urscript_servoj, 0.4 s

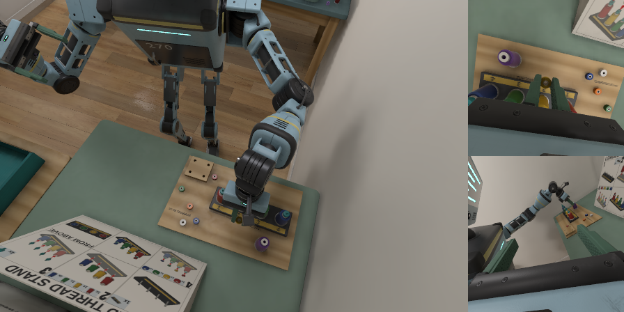R joints 55 33 27 131 -65 87 5, 381 -245 315, 26 96 -11, 89 -28 -36, 110. L joints 105 35 -59 68 -115 86 13, 701 297 104, 33 -7 -94, -23 -97 0, 19. Torso joints 357. Base. Camera 860 259 778, -47 1 -88, -9 99 6
servoj([0.9585, 0.5777, 0.4727, 2.2804, -1.1283, 1.5256, 0.0841]) # right
rq_move(0) # right
servoj([1.8412, 0.6161, -1.0266, 1.1954, -2.0073, 1.5074, 0.2292]) # left
rq_move(211) # left
set_torso([0.357])
set_base([0.000, 0.000, 0.0000])

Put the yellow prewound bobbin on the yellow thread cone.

servoj([0.9590, 0.5779, 0.4713, 2.2792, -1.1293, 1.5257, 0.0837]) # right
servoj([1.8132, 0.7769, -0.9804, 1.5174, -1.9485, 1.6187, 0.3902]) # left
rq_move(255) # left
